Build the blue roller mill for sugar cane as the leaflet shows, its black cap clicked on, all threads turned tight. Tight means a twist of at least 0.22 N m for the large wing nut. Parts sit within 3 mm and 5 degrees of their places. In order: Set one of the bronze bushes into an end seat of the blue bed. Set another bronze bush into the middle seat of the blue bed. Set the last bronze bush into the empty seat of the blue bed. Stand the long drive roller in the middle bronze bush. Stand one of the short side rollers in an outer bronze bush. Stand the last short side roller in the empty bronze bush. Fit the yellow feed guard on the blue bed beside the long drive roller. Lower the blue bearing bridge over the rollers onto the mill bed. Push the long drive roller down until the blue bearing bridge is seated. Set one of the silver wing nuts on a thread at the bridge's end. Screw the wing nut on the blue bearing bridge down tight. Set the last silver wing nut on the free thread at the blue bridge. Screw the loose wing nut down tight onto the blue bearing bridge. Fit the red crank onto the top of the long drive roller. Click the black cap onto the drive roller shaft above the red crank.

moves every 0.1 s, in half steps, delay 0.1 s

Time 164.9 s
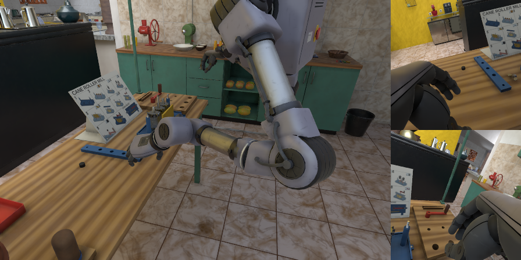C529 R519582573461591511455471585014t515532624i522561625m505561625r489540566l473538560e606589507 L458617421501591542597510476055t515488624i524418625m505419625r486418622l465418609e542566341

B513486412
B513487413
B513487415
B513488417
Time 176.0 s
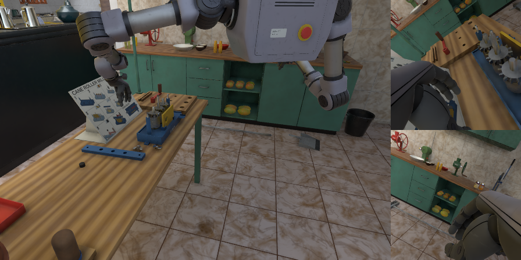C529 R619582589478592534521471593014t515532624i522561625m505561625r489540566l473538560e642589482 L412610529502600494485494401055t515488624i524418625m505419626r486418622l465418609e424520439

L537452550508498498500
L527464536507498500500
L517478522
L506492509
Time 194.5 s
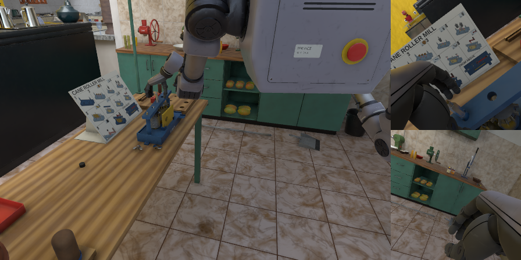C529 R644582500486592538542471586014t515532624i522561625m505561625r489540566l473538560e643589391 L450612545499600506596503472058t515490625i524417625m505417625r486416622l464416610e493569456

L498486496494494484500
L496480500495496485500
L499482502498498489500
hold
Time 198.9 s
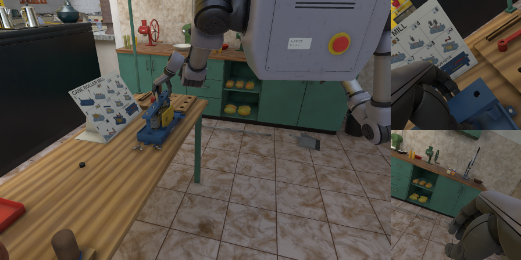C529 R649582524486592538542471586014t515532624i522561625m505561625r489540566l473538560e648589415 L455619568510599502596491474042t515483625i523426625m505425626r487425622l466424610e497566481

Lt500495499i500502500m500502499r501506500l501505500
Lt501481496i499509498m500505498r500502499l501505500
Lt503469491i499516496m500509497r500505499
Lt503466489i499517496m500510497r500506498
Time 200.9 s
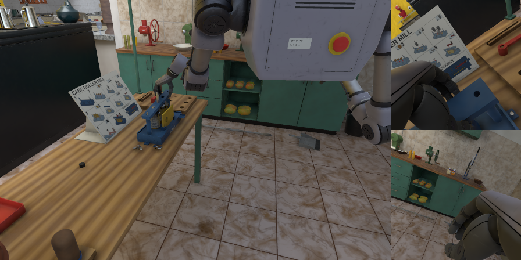C529 R649582524486592538542471586014t515532624i522561625m505561625r489540566l473538560e648589415 L456619567503600505596499473038t515479624i523426626m505426625r487426622l467432610e499569478

hold
Lt504468490m500512497
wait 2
L500496500499500502500
L502500501497500501500
L501504503494500501500
L502508501494500501500
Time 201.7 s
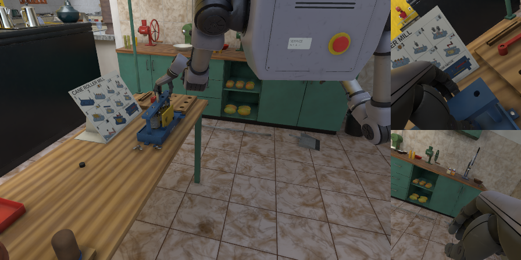C529 R649582524486592538542471586014t515532624i522561625m505561625r489540566l473538560e648589415 L456620567502600504596499472038t515479624i523426626m505426626r487426622l467432610e499568479

L502508501494498501500
L503508502494498501500
L503510502493500503500
L503510502493500503500
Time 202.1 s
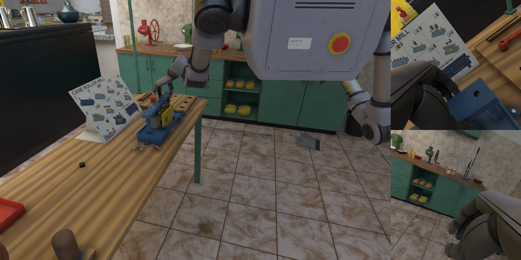C529 R649582524486592538542471586014t515532624i522561625m505561625r489540566l473538560e648589414 L456622568501600500596499473038t515479624i523426626m505426626r487425622l467432610e500566482

L503512502493500503500
L503514499
L503514499496498502500
L504514498
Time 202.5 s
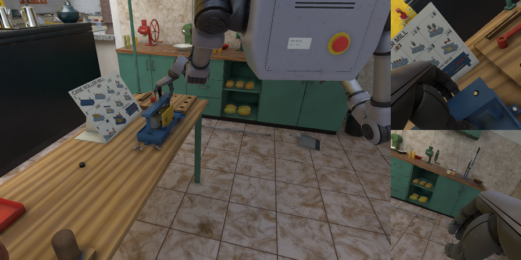C529 R649582524486592538542471586014t515532624i522561625m505561625r489540566l473538560e648589414 L456623568500600496596499473038t515479624i523426626m505426626r487425622l467432610e500563485

hold
hold
hold
hold
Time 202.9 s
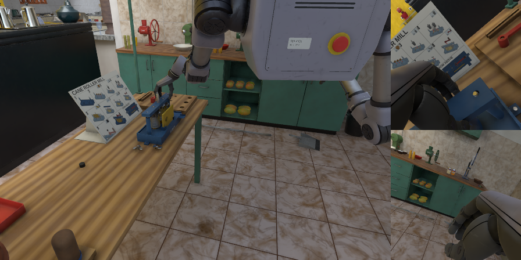C529 R649582524486592538542471586014t515532624i522561625m505561625r489540566l473538560e648589414 L456623568500600495596499473038t515479624i523426626m505426626r487425622l467432610e501563485

L504508498t503476493i499515496m500509497r500505499
Lt501492498i500505499m500503499r500502500
Lt500501500i500499500m500499500r500499500
Ll500499500
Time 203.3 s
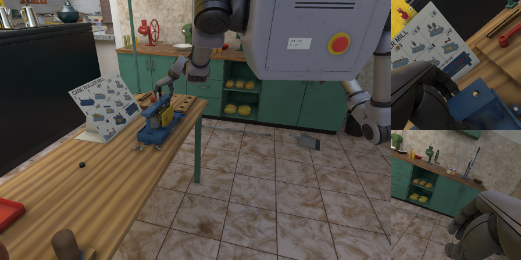C529 R649582524486592538542471586014t515532624i522561625m505561625r489540566l473538560e648589415 L456623568499600495596499473040t515480624i523425625m505425626r487425622l467432610e501562485

Li500499500m500499500r500499500l500498500
Lt500501500m500499500r500499500
Lt500503500i500498500m500497500r500497500l499496500
Lt500507500i501494500m500494500r499493500l498491500
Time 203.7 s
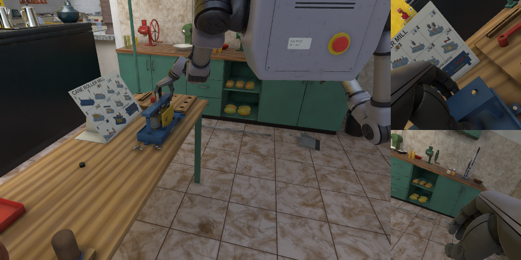C529 R649582524486592538542471586014t515532624i522561625m505561625r489540566l473538560e648589415 L456624568499600495596500473044t514482624i523423626m505422626r486422622l467430610e501563485

Lt500508500i501491499m500491499r499491499l497488500
Lm500495499r500495500
Lt500502500i500499500m500500499r500499500l498492499
Lm500502500r500502500l499497500
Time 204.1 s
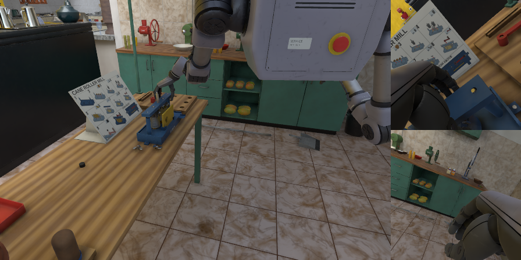C529 R649582524486592538542471586014t515532624i522561625m505561625r489540566l473538560e648589415 L456624568499600495596499473059t514489624i524415625m505416625r486415622l465418609e501563485

Lr500502500l500499500
Li500502500
Li500501500
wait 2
L498498499
L500494500
L500478500
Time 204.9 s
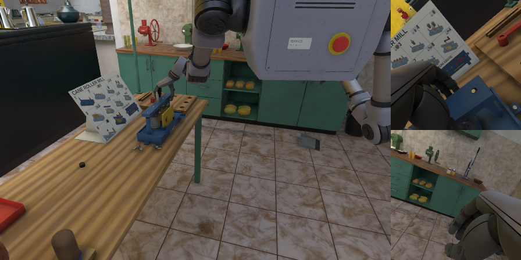C529 R649582524486592538542471586014t515532624i522561625m505561625r489540566l473538560e648589415 L456624568499600495596499473056t514489624i524418625m505417625r486417622l464417609e501563485

L499462497t501498500i500502500m500502500r500502500l500501500
L496456488t501495500i500505500m500505500r500505500l501505500
L493460474500496500500m500508500l502508500
L490476460502494501500t500495500i500505500m500505500r500505500l501504500
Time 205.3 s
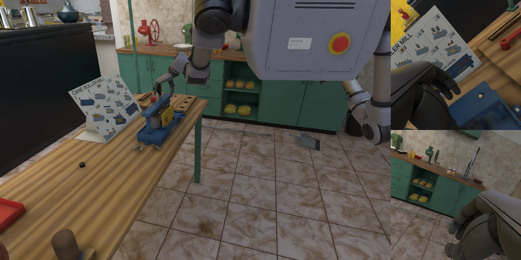C529 R649582524486592538542471586014t515532624i522561625m505561625r489540566l473538560e648589415 L456616566499600496596500474050t515486624i523421625m505420625r486420622l465420609e500567481

L488492452502492501500t500496500i500505500m500505500r500505500l501504500
L485500448503492499500t500496500i500505500m500504500r500505500l501503500
L484500450503490499500t500497500m500503500
L484500450503490499500t500499500m500501500
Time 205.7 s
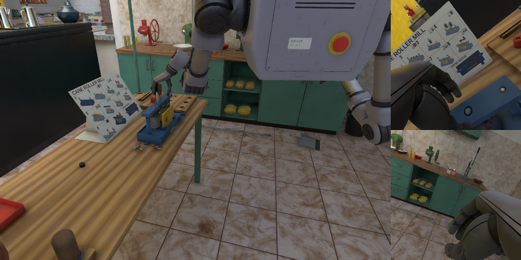C529 R649582524486592538542471586014t515532624i522561625m505561625r489540566l473538560e648589415 L453614557499600498598500479039t515481624i523427625m505427625r487426622l466425609e497574472

L486500451500492500500t500492499i500505499m500502499
L487502454500494500500t500499500i500501500m500501500
L488502459503494499500t500496500i500502500m500501500
L494500475t500502501i500498501m500499501
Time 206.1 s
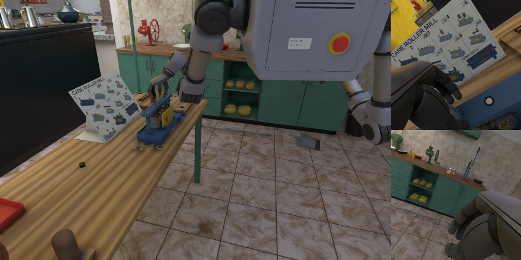C529 R649582524486592538542471586014t515532624i522561625m505561625r489540566l473538560e648589415 L450614547499600499599500485033t515477624i523430625m505428625r487427622l466426609e493579463

L498500492500498500500i500498500
hold
hold
L498496503499500497500
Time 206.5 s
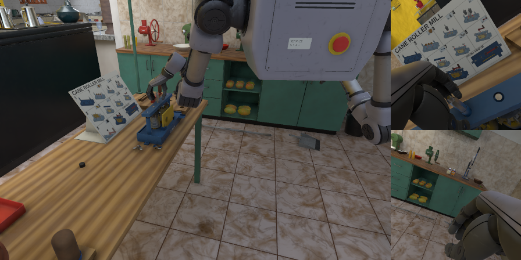C529 R649582524486592538542471586014t515532624i522561625m505561625r489540566l473538560e648589415 L450615545500600500599500486036t515478625i523428625m505428626r487427622l466426609e493580462

L496494507499500494500
L495492508498500492500
L494494506497500493500
L498498503
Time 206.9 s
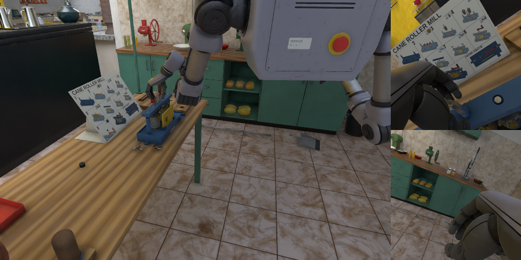C529 R649582524486592538542471586014t515532624i522561625m505561625r489540566l473538560e648589415 L449613546504600499599496486036t515478625i523428625m505428626r487427622l466426609e491578464

hold
hold
Lt500498500i500501500m500502500r500502500l500501500
Lt500494500i500504500m500506500r500505500l501504500
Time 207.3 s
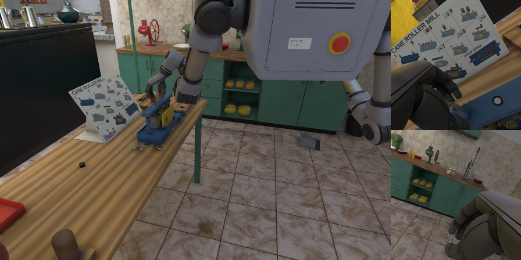C529 R649582524486592538542471586014t515532624i522561625m505561625r489540566l473538560e648589415 L449613546504600498599495486035t515478625i523428625m505428626r487427622l466426609e491578465

Lr500505500
Lt500495500i500504500m500506500r500505500l501505500
Lt500495500i500504500m500506500r500506500l501505500
Lt500495500i500504500m500506500r500505500l501505500
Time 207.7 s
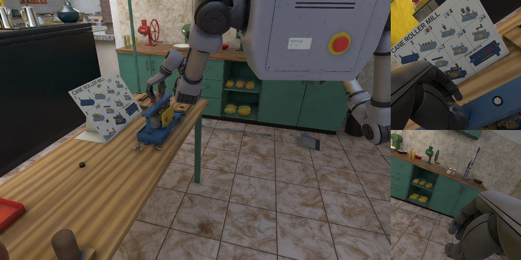C529 R649582524486592538542471586014t515532624i522561625m505561625r489540566l473538560e648589415 L449613546504600498599495486023t515472625i522432625m505435626r488434622l468432610e491578465

Li500504500m500506500r500506500l501505500
Lt500495500i500504500m500506500r500506500l501505500
Lt500495500i500504500m500506500r500506500l501506500
Lt500495500i500505500m500501499r501506500l501506500
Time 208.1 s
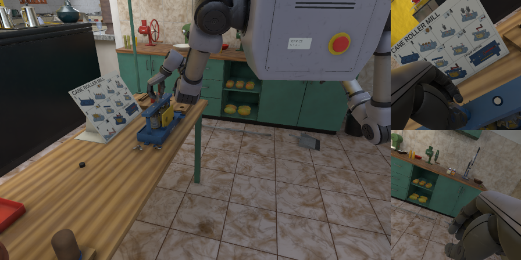C529 R649582524486592538542471586014t515532624i522561625m505561625r489540566l473538560e648589415 L449613546504600498599495486011t515466625i522437625m505442626r488441622l469438610e491578465

L500500500t500495500i500505500r501506500l501506500
Lt500500499i500505500m500500499r501506500l501506500
Li500505500l501506500
Li500505500m500501500
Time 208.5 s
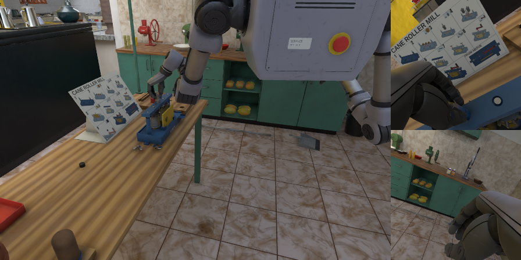C529 R649582524486592538542471586014t515532624i522561625m505561625r489540566l473538560e648589415 L449613546504600498599495486008t515465624i521442626m505441626r489448622l470446610e491578465

Lt501486496i500505498m500503498r500499500l500500499
Lt502476492i499510495m500506497
Lt502474491i499511495m500507497l500498500
Lt503477491i499511495
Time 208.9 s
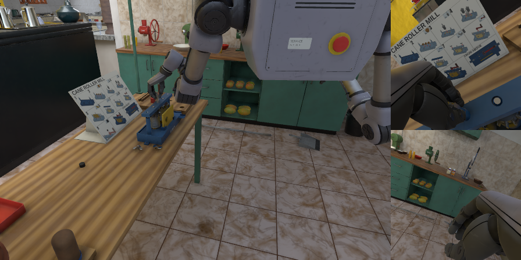C529 R649582524486592538542471586014t515532624i522561625m505561625r489540566l473538560e648589415 L449613546505600498599495486004t515461624i521444625m505441626r489447622l470446609e491578465

Lt503475489i499513494m500509496
Lt504473487i499515493m500510495
Lt504470485i499516493m500511495
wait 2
L496496500
L496492500
L496490500
L496486500
L496484500
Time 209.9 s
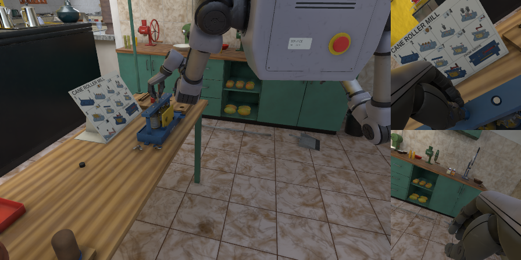C529 R649582524486592538542471586014t515532624i522561625m505561625r489540566l473538560e648589415 L449613546505600498599495486003t515460624i521444625m505440626r489447622l470446609e491578465

L497482501502498501500t505471485m500513494
L499482502502498504500
L498484499503500507500t505471486m500516492
L499488497t505473487r500501500l500501500
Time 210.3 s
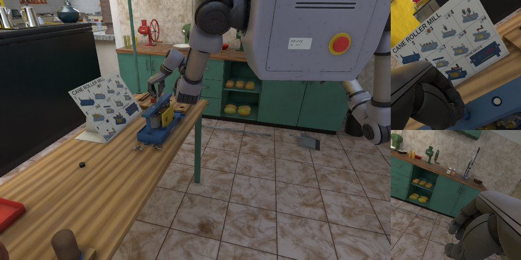C529 R649582524486592538542471586014t515532624i522561625m505561625r489540566l473538560e648589415 L450611546503600499599496487000t515458623i521450623m505438627r489447622l470446609e492578464

L499488497502500504500m500518491
L499488497501498506500
L499490497501498506500l500501500
L499492497
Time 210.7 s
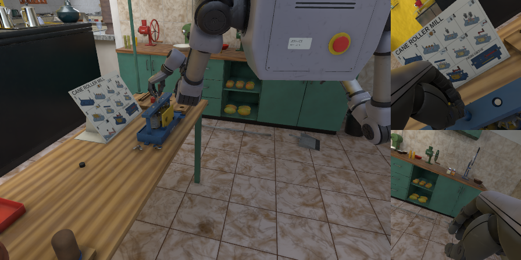C529 R649582524486592538542471586014t515532624i522561625m505561625r489540566l473538560e648589415 L450611546500600500599500486000t515457623i521449623m505437627r489448622l471447609e493579464

hold
hold
hold
Lt504475488m500520490r500501500
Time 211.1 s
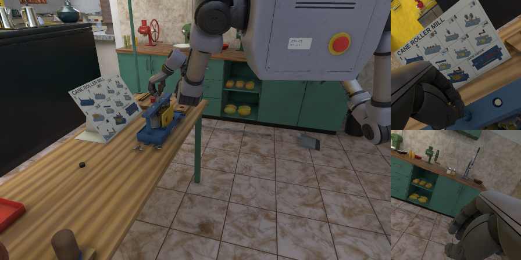C529 R649582524486592538542471586014t515532624i522561625m505561625r489540566l473538560e648589415 L450611546500600501599500487000t515457623i521449623m505437627r489448622l471447609e493579464

Lt503478490m500516493
Lt503482492i500505498m500516492r500501499
Lt501500500i501487504m500520482r500505495l501503499
Lt499524504i503462505m500523467r501516476l503514489
Lt499541503i505452503m500519455r500515457l504521469
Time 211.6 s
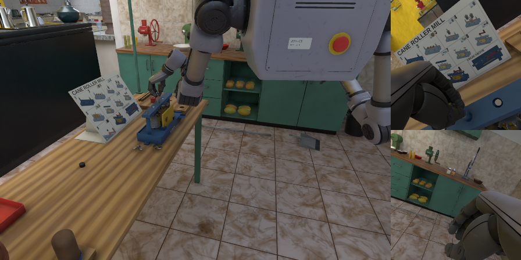C529 R649582524486592538542471586014t515532624i522561625m505561625r489540566l473538560e648589415 L449610546499600501599501487009t516465625i522438627m505443619r489456615l472452607e493579464

L503498499500500500500t498540500i504459499m500513456r500505454l502513456
Lt501531497i502478496m500501478r499498470l499501463
Lt501520496m500501493
Lm500500497r500498496
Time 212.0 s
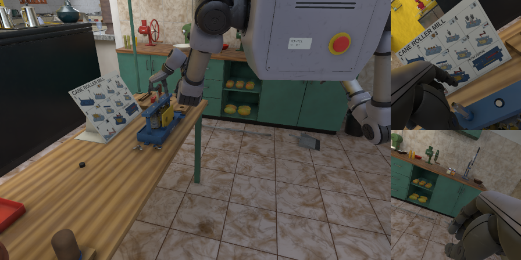C529 R649582524486592538542471586014t515532624i522561625m505561625r489540566l473538560e648589414 L450610546499600501599501487065t515507625i526396625m505457577r489462569l473464561e493579464

Lr500498497l500499498
L500500500500502500500t500497501i500504501
L498502499500508500500t500492501i499507501
L498504496501514498500t500488501i499510501
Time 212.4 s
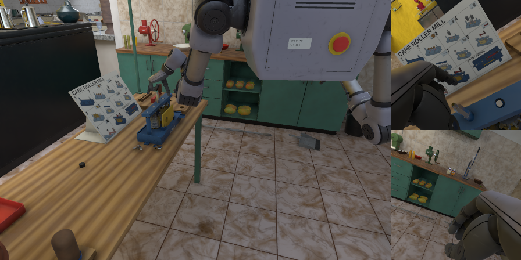C529 R649582524486592538542471586014t515532624i522561625m505561625r489540566l473538560e648589414 L450610546499600501599501484065t515508624i525399626m505457575r489460566l473463560e493579463

L498504496501518498500t500488500i499510500
L497504498503518499500t500489500i499510500
L497504498503518499500t500490500i499510500
L497504498501518498500t500489500i499511500
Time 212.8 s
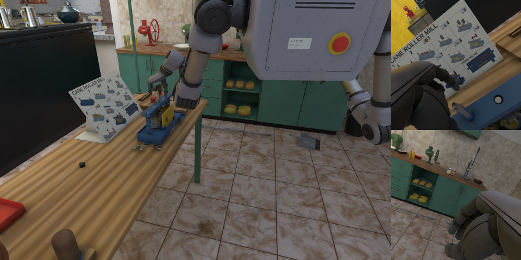C529 R649582524486592538542471586014t515532624i522561625m505561625r489540566l473538560e648589415 L449611545500600502596500472045t515494624i524412626m505457575r489460566l473463559e490581459

L497504498501518498500t500489500i499511500
L497504498501518498500t500489500i499511500
L498506496501520498500t500491500i499510500
L496506495501520498500t500493500i500505500
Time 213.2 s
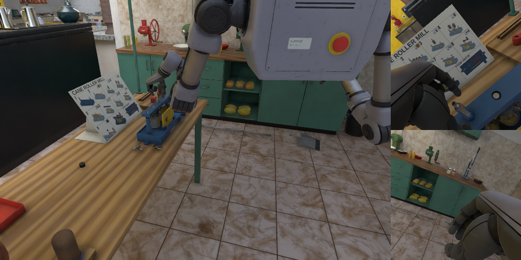C529 R649582524486592538542471586014t515532624i522561625m505561625r489540566l473538560e648589415 L448612545502600502591499459025t515481625i523426626m505457575r489460566l473463559e487582455

L495504497503518499500t500499500i500504500
L497504498501518498500t500498500
L497504498501516498500t500498499i500506499m500500499
L497504498501514498500t500499500i500501500
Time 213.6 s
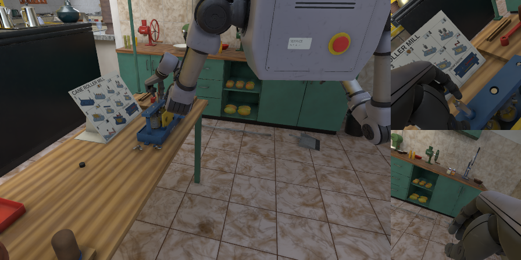C529 R649582524486592538542471586014t515532624i522561625m505561625r489540566l473538560e648589415 L447613544503600503585499447018t515477624i522431625m505457574r489460566l473463559e483582451

L498502499501510498500i500499500
hold
Lm500500501
hold
hold
